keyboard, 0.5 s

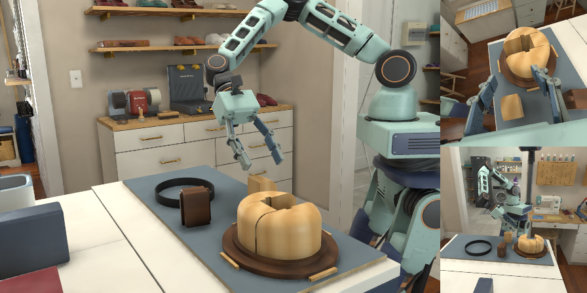R 84 225 816, 33 68 -65, -88 -2 -47, 76. Camera 1259, -1 23 97, 100 4 0

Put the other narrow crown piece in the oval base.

> d7 f23 w46
